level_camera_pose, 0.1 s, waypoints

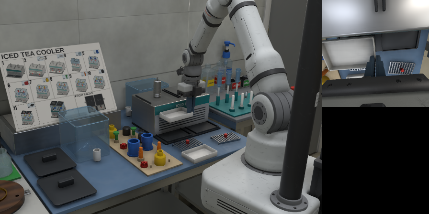R 134 575 1492, 0 100 1, 81 -1 58, 2. Camera 691, 1 35 94, 100 -2 0
R533644623500600501581499558002

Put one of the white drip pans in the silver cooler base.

R532647623500600500581500559003
